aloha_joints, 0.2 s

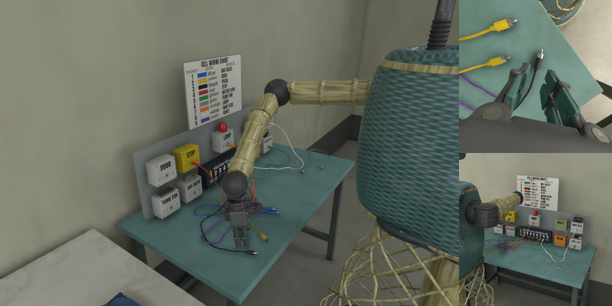R joints 89 -7 63 97 -88 -65 -108, 477 288 64, -9 -5 -99, -52 86 0, 31. Torso joints 747. Base. Camera -26 971 775, 58 -71 -40, -79 -61 -3
[1.553, -0.130, 1.104, 1.697, -1.542, -1.143, -1.880, 0.27, 0.747, 0.000, 0.000, 0.000]

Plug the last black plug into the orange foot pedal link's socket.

[1.538, -0.137, 1.082, 1.683, -1.553, -1.123, -1.882, 0.27, 0.747, 0.000, 0.000, 0.000]
